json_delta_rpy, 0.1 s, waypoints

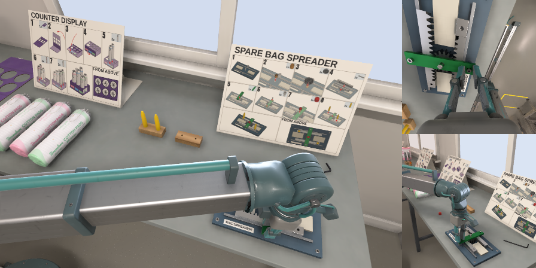R 413 -835 56, 0 0 -100, -97 -23 0, 17. Base. Camera 178 -721 617, 64 18 -75, 29 -96 2

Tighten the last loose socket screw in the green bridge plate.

{"arm": {"position": {"x": 0.4, "y": -0.4, "z": 0.4}, "rotation": {"roll": 0.0, "pitch": 0.0, "yaw": -0.2}, "grip": 0.00}, "base": {"forward": -0.1, "left": 0.5, "turn_left": 0.0}}
